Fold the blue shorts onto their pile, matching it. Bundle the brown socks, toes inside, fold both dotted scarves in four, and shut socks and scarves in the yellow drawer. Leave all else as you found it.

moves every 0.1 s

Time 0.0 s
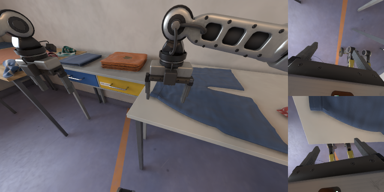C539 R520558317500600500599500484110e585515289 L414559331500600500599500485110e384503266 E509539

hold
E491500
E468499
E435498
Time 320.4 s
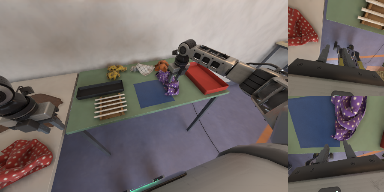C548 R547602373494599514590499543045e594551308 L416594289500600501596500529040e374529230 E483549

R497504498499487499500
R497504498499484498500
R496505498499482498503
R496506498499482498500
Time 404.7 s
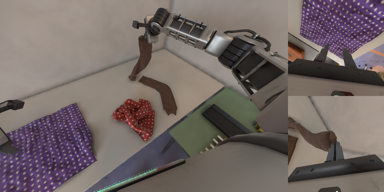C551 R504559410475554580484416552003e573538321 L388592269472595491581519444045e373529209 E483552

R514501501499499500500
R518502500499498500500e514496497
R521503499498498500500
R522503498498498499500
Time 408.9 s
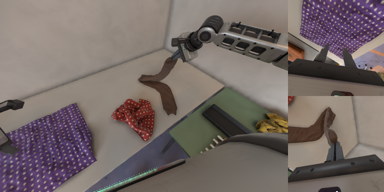C551 R541574374474579555466439572003e611534297 L388592269472595491581519444045e373529209 E483552

R500516486496503498500
R499518486496504498500
R498520486496504498500
R497520487496503498500e498502502
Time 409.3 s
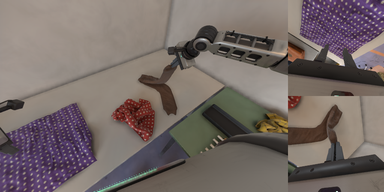C551 R541582368479583552469444577003e611535297 L388592269472595491581519444045e373529209 E483552

R497519490496503499500e499500502
R497516492497503499500
R497512494
R498508496499501499500
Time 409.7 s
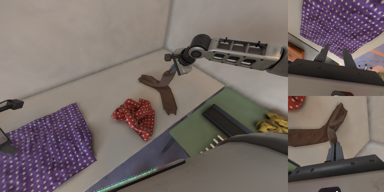C551 R540588365482585550471447580003e610536298 L388592269472595491581519444045e373529209 E483552

R499504498
hold
hold
R500500500
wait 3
R500503497498501500500
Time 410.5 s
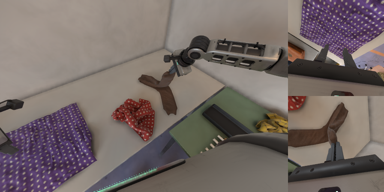C551 R539589364483585549471448580003e610536298 L388592269472595491581519444045e373529209 E483552

R501507494497502500500
R502511490496503499500
R502515486495504498500
R502518483494504498500
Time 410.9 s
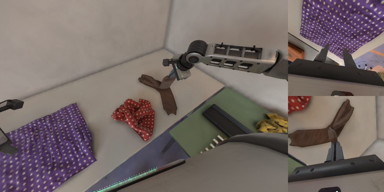C551 R540594359486588544474453585003e609537298 L388592269472595491581519444045e373529209 E483552

R503520482493504498500
R503521481492505498500
R502520481492505498500
R502520482493505498500
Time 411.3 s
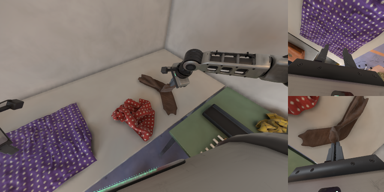C551 R541603351492593535479464591003e609539299 L388592269472595491581519444045e373529209 E483552

R502521482493505498500
R503521483492505498500
R503521482492504499500
R502521482491504499500
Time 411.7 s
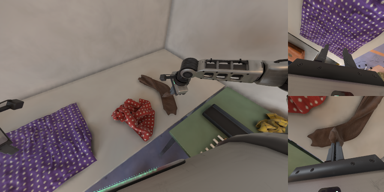C551 R542611345496596527484473595003e608542299 L388592269472595491581519444045e373529209 E483552

R501521482491503499500
R501521483491503499500
R502521483491503499500
R502521484491503499500
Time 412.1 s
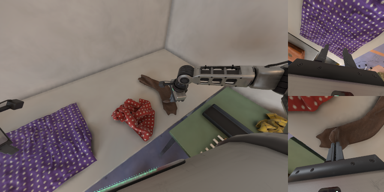C551 R543621336498599512489488599003e606545300 L388592269472595491581519444045e373529209 E483552

R502522485491502499500
R502520488493502499500
R501517490495501499500
R500512493496500499500
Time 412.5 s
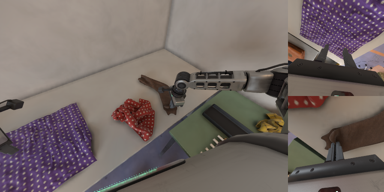C551 R543629331500600502491498600003e604548300 L388592269472595491581519444045e373529209 E483552

R501508496497500500500
R501505498
hold
hold
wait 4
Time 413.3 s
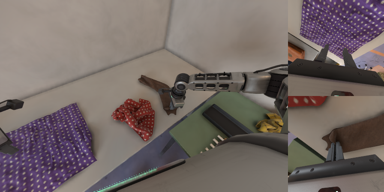C551 R544631330500600500491500600003e604549300 L388592269472595491581519444045e373529209 E483552

R500498501500500500512
R499496503500500500538
R499496505
R500498507501500500517
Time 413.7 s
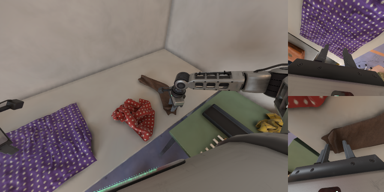C551 R543630332500600501491499600041e604549301 L388592269472595491581519444045e373529209 E483552

R500500508502500500500
R500500508502500500508
R500500507502500500500
R500500505
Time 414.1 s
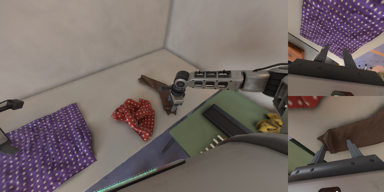C551 R544630335500600503491497600066e603549301 L388592269472595491581519444045e373529209 E483552

hold
R500500501
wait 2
R500501500
R500503500e500498501
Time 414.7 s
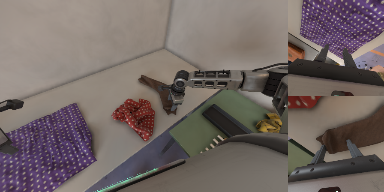C551 R543630336500600504491496600066e603549301 L388592269472595491581519444045e373529209 E483552

R501506500e499499501
R500507500e499500501
R500508499
R500506500
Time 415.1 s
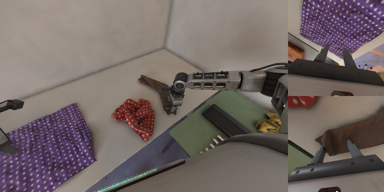C551 R544633336500600504491496600066e602549302 L388592268472595491581518444045e373529209 E483552

R500505500
R500504500
hold
hold
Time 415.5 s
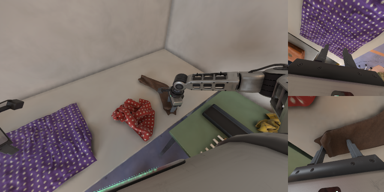C551 R544634336500600504491496600066e602550302 L388592269472595491581519444045e373529209 E483552

R500501501500500500490
R500501502500500500490
R500501502499500500490
R499501502499500500490
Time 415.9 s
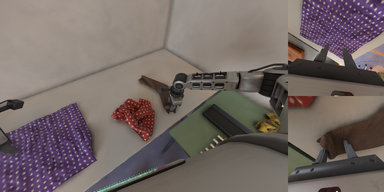C551 R544634336500600503491497600046e602550302 L388592269472595491581519444045e373529209 E483552

R499501502499500500490
R500501503499500500490
R500501503499500500490
R500501502499500500490
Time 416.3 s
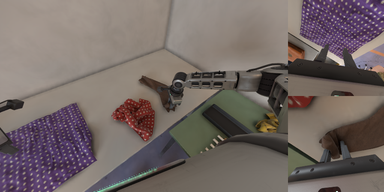C551 R543634337500600502491498600028e601550303 L388592269472595491581519444045e373529209 E483552

R500501502499500500490
R500501502499500500490
R500501502499500500491
R500502502499500500492
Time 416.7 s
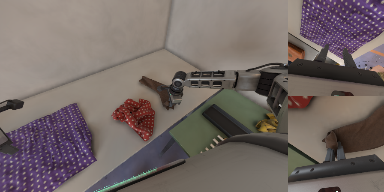C551 R543634338500600501491499600008e600550304 L388592269472595491581519444045e373529209 E483552

R500502502
R500501502499500500495
hold
R501502501
